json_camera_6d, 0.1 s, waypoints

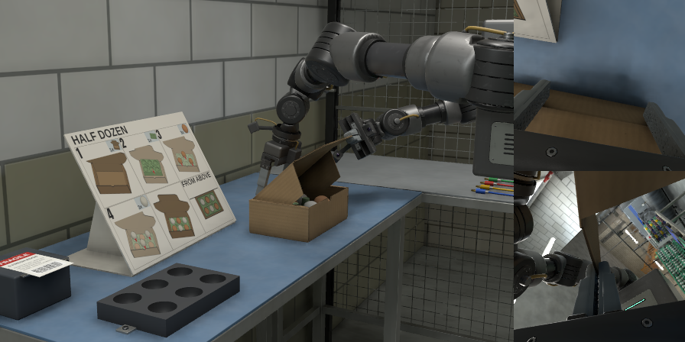R 223 -81 1616, -33 8 -94, 45 89 -8, 2. L 39 39 1668, -23 92 32, 50 -17 85, 110. Base. Camera 1308, 0 -98 -20
{"right": {"position": [0.223, -0.081, 1.616], "rotation": [-0.829, 0.451, 0.329, 0.450, 0.889, -0.084], "gripper": 0.002}, "left": {"position": [0.039, 0.039, 1.668], "rotation": [-0.835, -0.355, 0.421, 0.501, -0.174, 0.847], "gripper": 0.110}, "base": [0.000, 0.000, 0.000]}

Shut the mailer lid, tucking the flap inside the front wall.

{"right": {"position": [0.228, -0.070, 1.617], "rotation": [-0.894, 0.292, 0.340, 0.314, 0.949, 0.011], "gripper": 0.000}, "left": {"position": [0.038, 0.040, 1.668], "rotation": [-0.833, -0.360, 0.421, 0.503, -0.174, 0.847], "gripper": 0.110}, "base": [0.000, 0.000, 0.001]}
